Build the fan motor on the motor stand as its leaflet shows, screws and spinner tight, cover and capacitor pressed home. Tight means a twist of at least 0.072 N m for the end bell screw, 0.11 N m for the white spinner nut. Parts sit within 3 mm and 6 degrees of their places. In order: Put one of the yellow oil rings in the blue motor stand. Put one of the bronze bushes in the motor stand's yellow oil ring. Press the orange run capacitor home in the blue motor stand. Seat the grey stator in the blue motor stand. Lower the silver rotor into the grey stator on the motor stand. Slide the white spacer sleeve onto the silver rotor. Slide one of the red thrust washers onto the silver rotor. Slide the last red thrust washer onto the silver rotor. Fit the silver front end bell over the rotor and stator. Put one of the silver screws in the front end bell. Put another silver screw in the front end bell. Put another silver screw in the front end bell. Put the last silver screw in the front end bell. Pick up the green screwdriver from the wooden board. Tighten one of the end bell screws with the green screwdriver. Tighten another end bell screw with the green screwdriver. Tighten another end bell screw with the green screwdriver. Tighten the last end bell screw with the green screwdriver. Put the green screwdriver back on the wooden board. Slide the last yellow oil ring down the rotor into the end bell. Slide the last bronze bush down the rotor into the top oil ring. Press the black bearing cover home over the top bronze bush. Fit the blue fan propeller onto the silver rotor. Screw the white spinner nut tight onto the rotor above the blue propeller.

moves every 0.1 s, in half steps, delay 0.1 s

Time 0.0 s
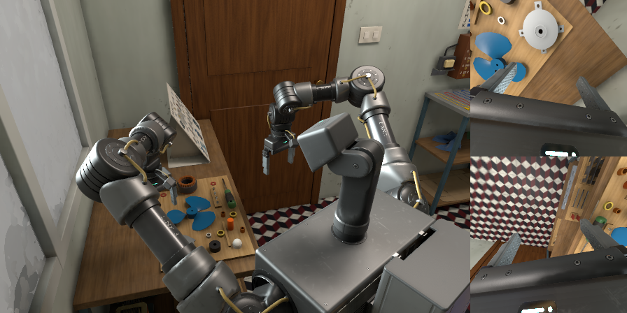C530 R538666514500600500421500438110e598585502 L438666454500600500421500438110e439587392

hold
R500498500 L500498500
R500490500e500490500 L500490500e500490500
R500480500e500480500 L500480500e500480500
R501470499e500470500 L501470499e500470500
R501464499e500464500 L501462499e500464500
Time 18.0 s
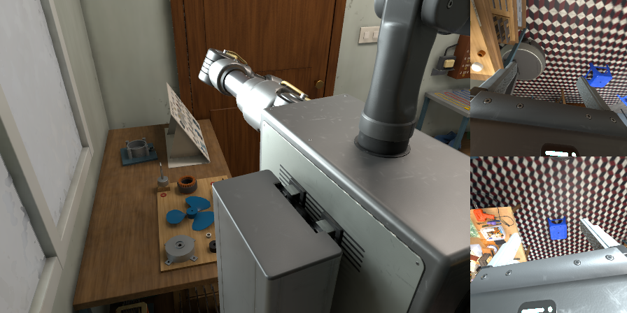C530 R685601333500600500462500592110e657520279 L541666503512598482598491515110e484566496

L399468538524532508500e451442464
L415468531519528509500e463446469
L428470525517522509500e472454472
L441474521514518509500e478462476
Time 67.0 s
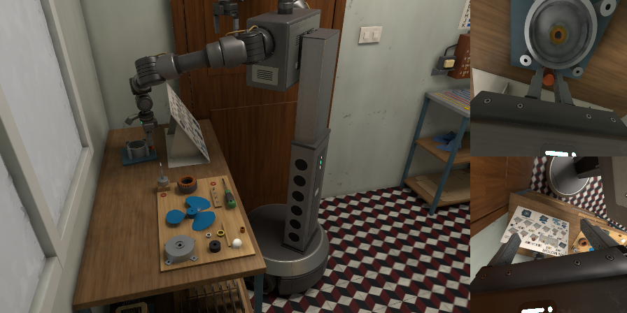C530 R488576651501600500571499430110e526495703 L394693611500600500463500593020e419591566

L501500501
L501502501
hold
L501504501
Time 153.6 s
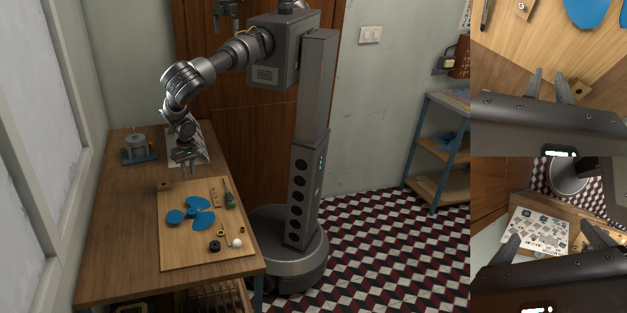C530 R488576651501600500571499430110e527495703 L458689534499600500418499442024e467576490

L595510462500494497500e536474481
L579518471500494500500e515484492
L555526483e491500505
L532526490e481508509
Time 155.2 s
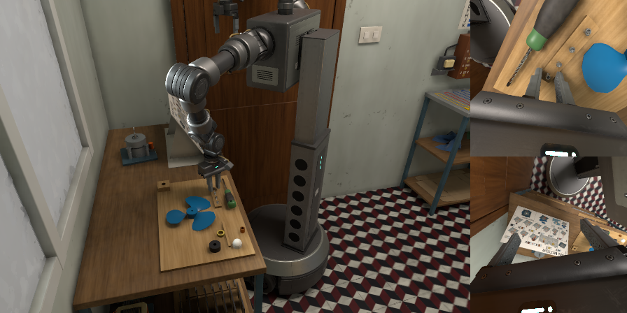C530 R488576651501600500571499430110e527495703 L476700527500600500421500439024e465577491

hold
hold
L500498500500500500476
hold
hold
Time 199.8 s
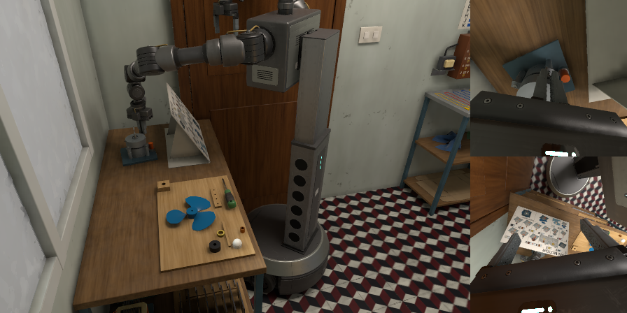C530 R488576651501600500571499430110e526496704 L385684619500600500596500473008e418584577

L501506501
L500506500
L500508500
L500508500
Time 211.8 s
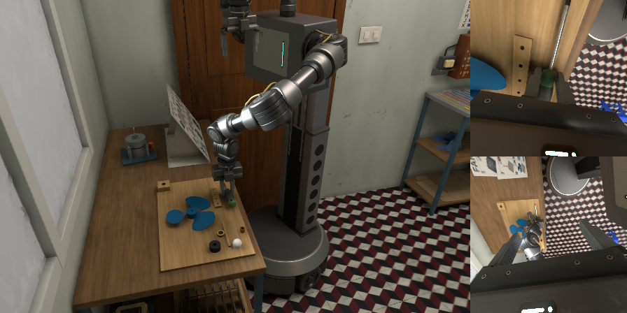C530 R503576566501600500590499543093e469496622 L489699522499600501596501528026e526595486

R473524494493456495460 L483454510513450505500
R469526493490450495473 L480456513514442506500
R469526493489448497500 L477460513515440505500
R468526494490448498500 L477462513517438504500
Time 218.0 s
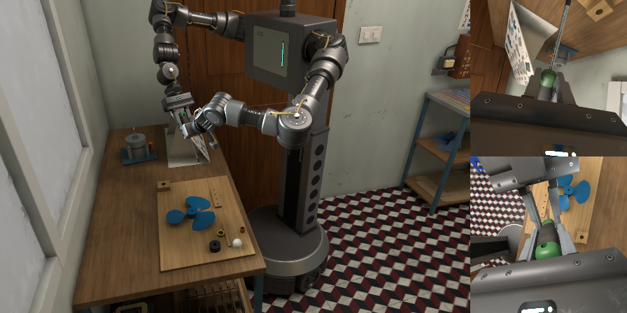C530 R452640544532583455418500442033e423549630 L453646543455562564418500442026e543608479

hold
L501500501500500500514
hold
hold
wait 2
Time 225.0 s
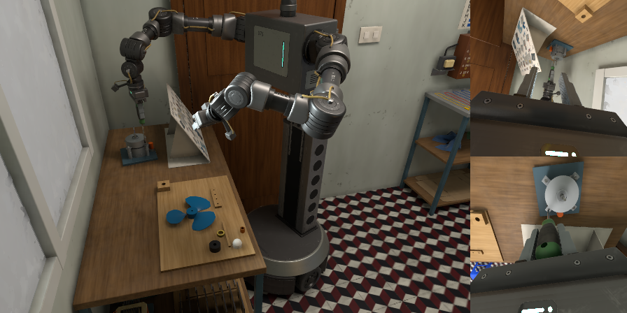C530 R392652600500600500472500596033e415562652 L468626522455562564418500442040e559593468

R500510503500630500500e500502503
R500510503500630500500e498508504
R500510500500630500500e499508501
R500510500500630500500e500500500
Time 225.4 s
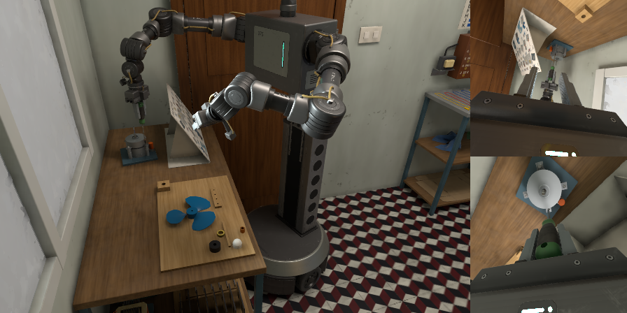C530 R392652600499600500557500582033e415562652 L468626522455562564418500442040e559593468

R499510501499630499500e500502500
R499510501499630499500e500502503
R500510500499630499500e498510504
R500510500500630500500e499508501
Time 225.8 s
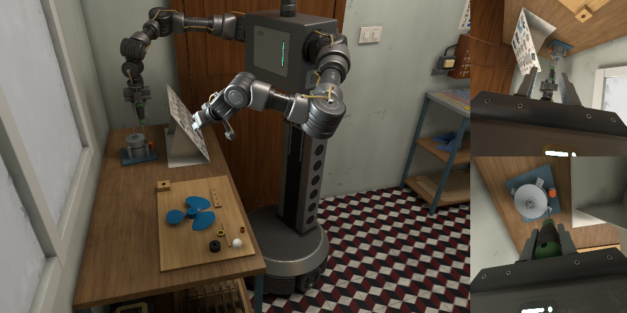C530 R392652600500600500600500506033e415562652 L468626522455562564418500442040e559594468

R500510500500628500500e499508501
R500510500499630499500e500500500
R500510500500630500500e500504503
R500510500500620500500e498514504
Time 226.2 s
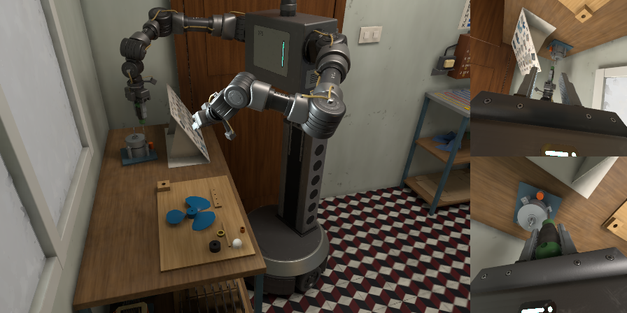C530 R392652600500600500568500426033e415562652 L468626522455562564418500442040e559593468

R500510500500580500500
R500510503499534499500
R500510503
hold
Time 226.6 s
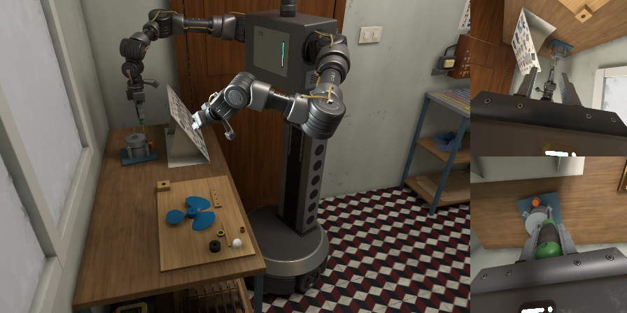C530 R392652600500600500538500408033e415563653 L468626522455562564418500442040e559593468

hold
R500496500500452500500
R500484500500402500500
R499484501500374500500e504466496
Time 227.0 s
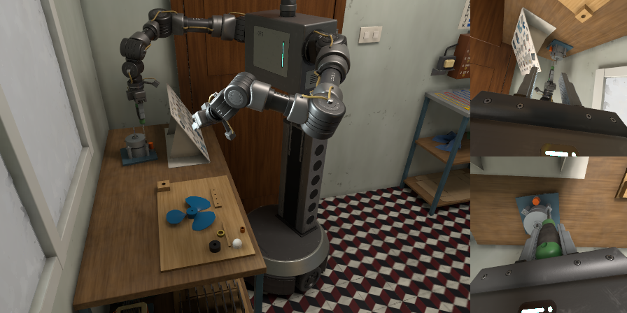C530 R392651600500600500566500425033e415561653 L468626522455562564418500442040e559594468

R500494503500374500500e505470490
R501502501500374500500
R500502500500374500500
R500502500501374501500
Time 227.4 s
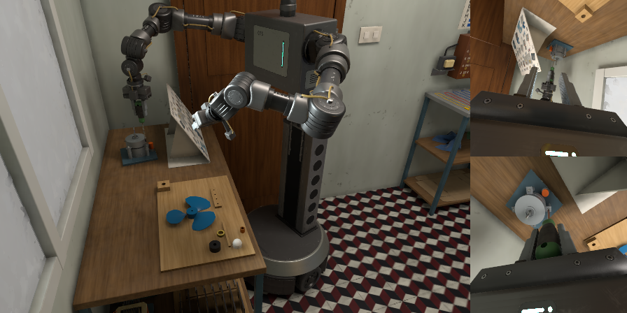C530 R392651600500600500600500503033e416556651 L468626522455562564418500442040e559593468

R500500500501372501500e503488494
R500500500500372500500e500500500
R500498500500372500500
R500498500500372500500e500502500
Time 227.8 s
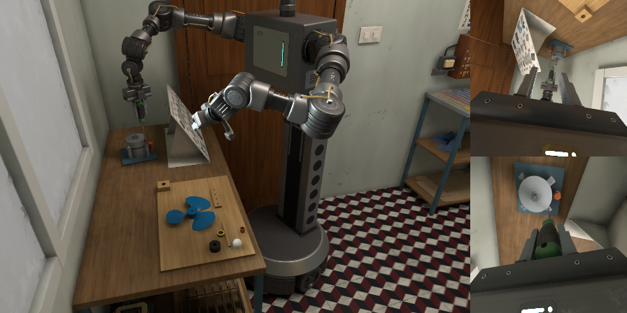C530 R392651600500600500561500580033e416555651 L468626522455562564418500442040e559593468

R500500500500372500500e500502503
R500500500500374500500e499506501
R499498499500372500500e500500500
R500500500500372500500
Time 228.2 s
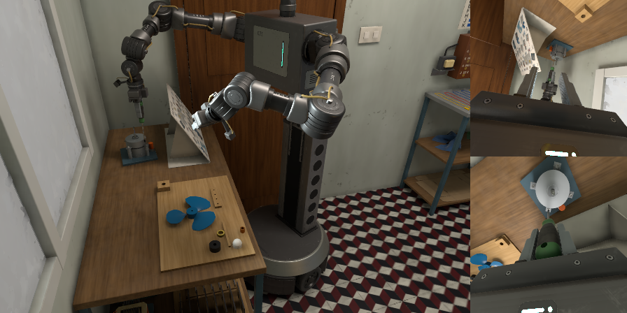C530 R392651600500600500465500594033e416555651 L468626522455562564418500442040e559593468

R501500501500372500500e500500500
R501498499500372500500
R500500500500374500500e500500500
R501500499500374500500e500500503
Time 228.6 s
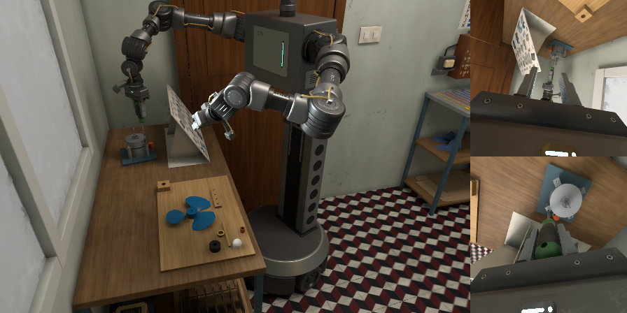C530 R392651600500600500409500542033e416555650 L468626522455562564418500442040e559593468

R501500501500374500500e498504504
R501498501500372500500e499506501
R500500500500372500500
R501504499500372500500
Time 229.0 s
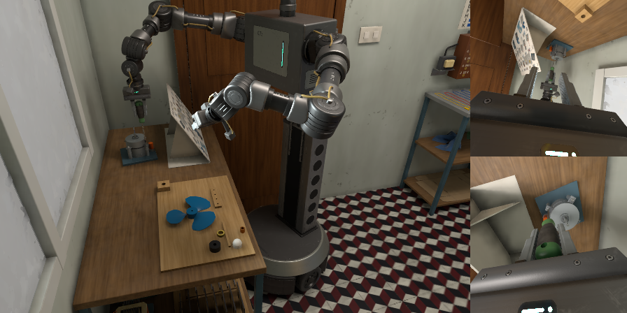C530 R392651600500600500416500446033e416555650 L468626522455562564418500442040e559594468

R501508499500390500500
R500508500500472500500
R500506500500564500500
R499504501500616500500
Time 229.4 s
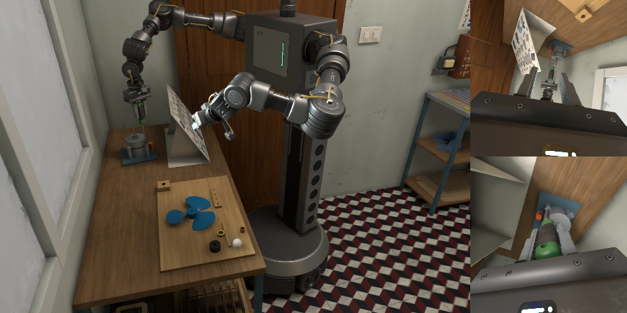C530 R392652599500600500424500435033e416555650 L468626522455562564418500442040e559593468

R499504501499628499500
R499504501499630499500
R500504500500630500500e497516508
R500504500500630500500
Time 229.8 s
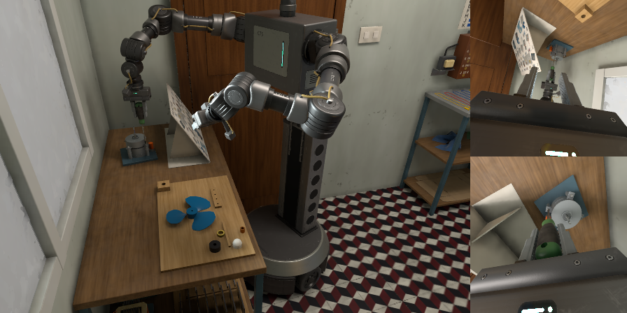C530 R392652600500600500402500517033e415560651 L468626522455562564418500442040e559593468

R501504501500630500500
R500504503500632500500e497514508
R499504501500630500500e498508504
R499504501500630500500e500500500
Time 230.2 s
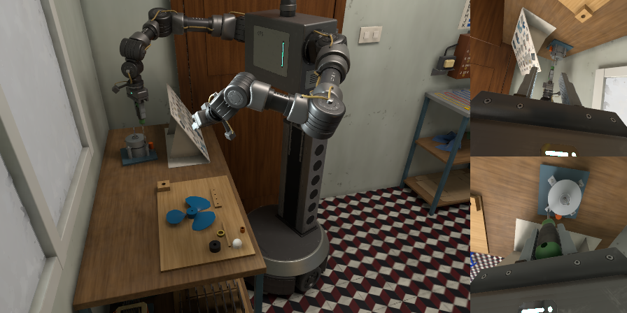C530 R392652600500600500452500588033e415562652 L468626522455562564418500442040e559593468

R500504500500628500500
R500504500500630500500e500500500
R500504500500628500500e500498503
R501504501500628500500e500498500
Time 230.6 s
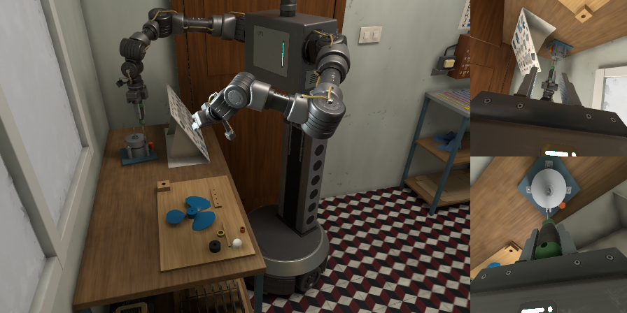C530 R392652600500600500538500592033e415562652 L468626522455562564418500442040e559593468

R501504501500630500500e500500503
R500504500500630500500e500500500
R500504500500630500500e500504500
R500504500500630500500e500502500
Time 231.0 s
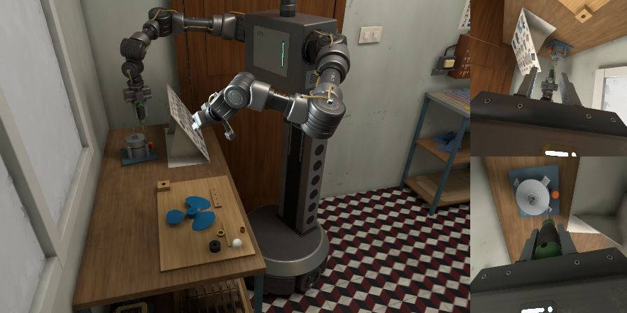C530 R392652600500600500596500528033e415562652 L468626522455562564418500442040e559593468

R500504500500630500500e500500500
R500504500499630499500e500500500
R500504500500630500500e500500503
R500504500500628500500e498508504
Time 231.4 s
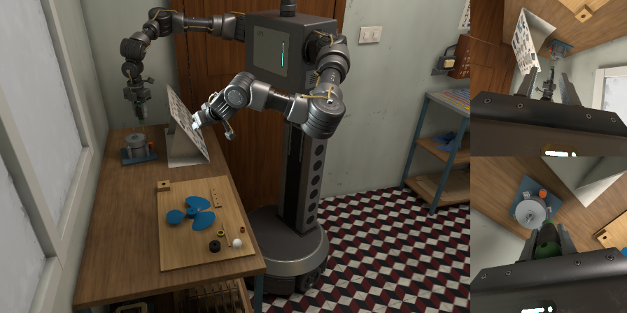C530 R392652600500600500582500443033e415561652 L468626522455562564418500442040e559594468

R500504500500620500500
R500504500499580499500e498510504
hold
hold
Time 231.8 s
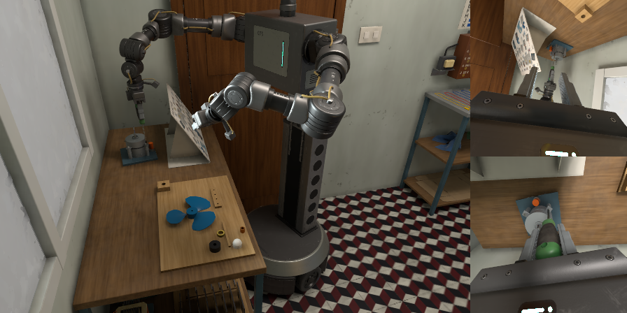C530 R392652600500600500538500407033e415563652 L468626522455562564418500442040e559594468

hold
hold
R500494500500452500500
R501484501500402500500
R500486503500374500500e504468499
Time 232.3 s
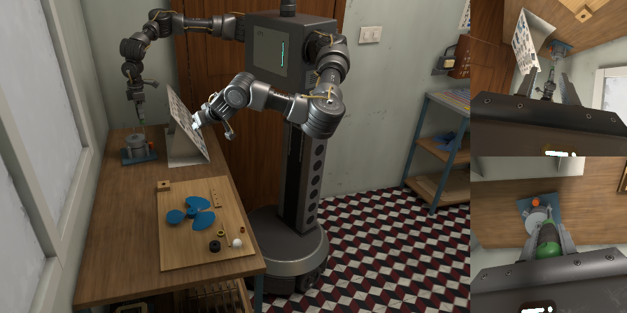C530 R392651600500600500565500424033e415561652 L468626522455562564418500442040e559593468

R501494501500374500500e505472493
R500502500500372500500
R500502500500372500500
R499502501500372500500
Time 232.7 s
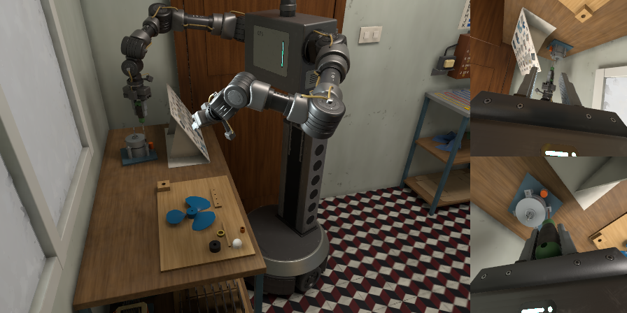C530 R392651600500600500600500491033e416556651 L468626522455562564418500442040e559593468

R499500501500372500500e502494496
R500498500500372500500
R500498500500374500500e500502500
R500498500499372501500
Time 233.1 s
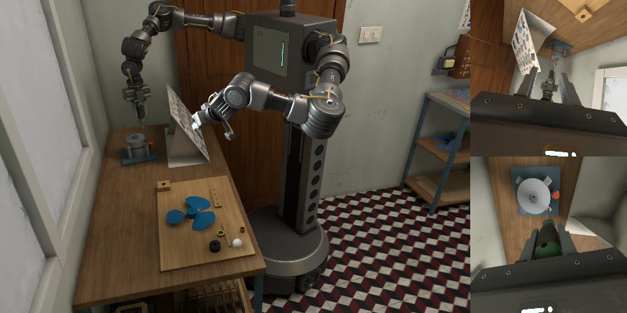C530 R392651600500600500569500572033e416555650 L468626522455562564418500442040e559593468

R500500500500372500500e498506504
R500498500500372500500
R500500500500372500500e499506501
R501500499499372501500
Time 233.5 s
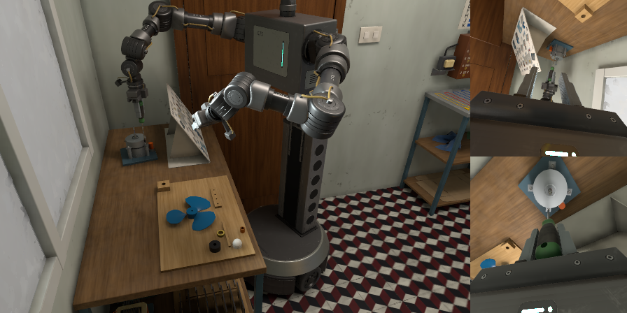C530 R392651600500600500487500599033e416555650 L468626522455562564418500442040e559593468

R501500499500372500500e500502500
R500498500500372500500e500500500
R500500500500372500500
R500500500500372500500e500500500
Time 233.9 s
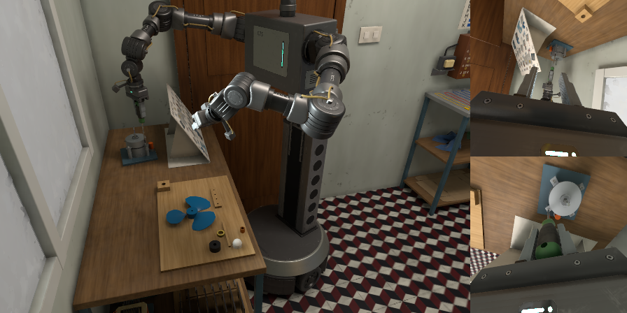C530 R392651600500600500415500552033e416555650 L468626522455562564418500442040e559593468

R503498500500372500500
R501498501500372500500e498506504
R500500500500372500500
R500506500500372500500e499508501
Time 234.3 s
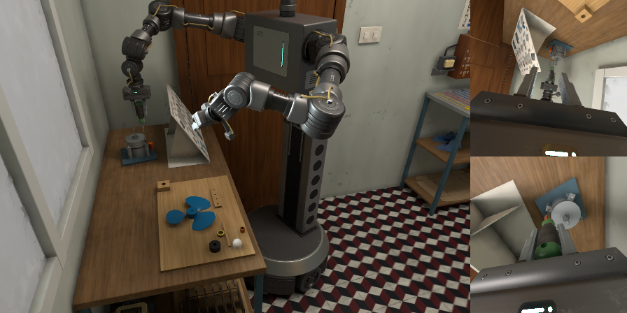C530 R392651600500600500406500466033e416555650 L468626522455562564418500442040e559593468

R501508499500388500500
R501510501500470500500
R500506500500562500500
R500504500500616500500
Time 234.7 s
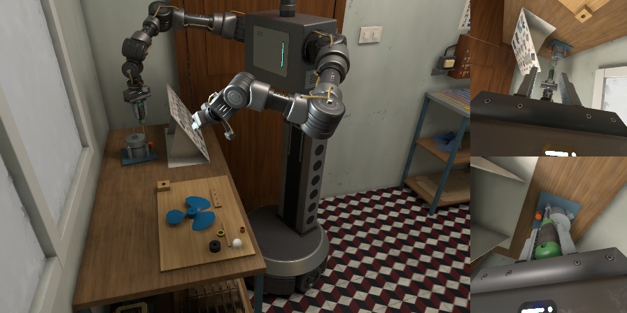C530 R392652600500600500431500427033e416557650 L468626522455562564418500442040e559593468

R500504500500630500500e495522507
R499504501499632499500
R499504501499630499500
R499504501500630500500e497518508
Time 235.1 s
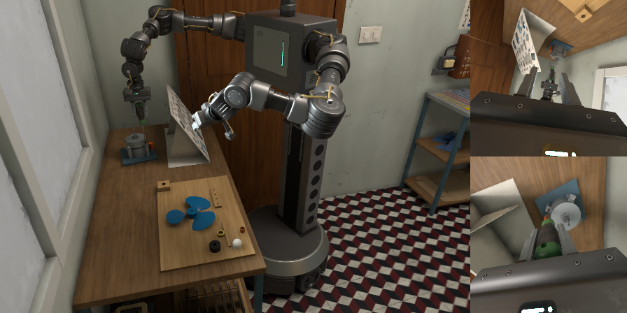C530 R392652600500600500400500507033e415561652 L468626522455562564418500442040e559593468

R500504500500630500500e500502503 L500500500
R500504500500630500500e500500503
R500504500500630500500e500500503
R500504500500630500500e498506504
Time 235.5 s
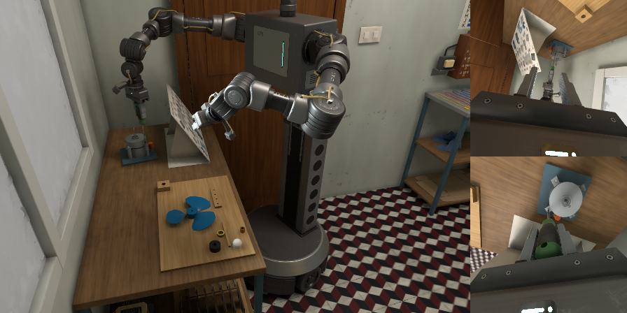C530 R392652600500600500442500582033e415562652 L468626522455562564418500442040e559593468

R499504501500630500500e500502503
R499504501500630500500e500498503
R500504500500630500500
R500504500500630500500e500500500
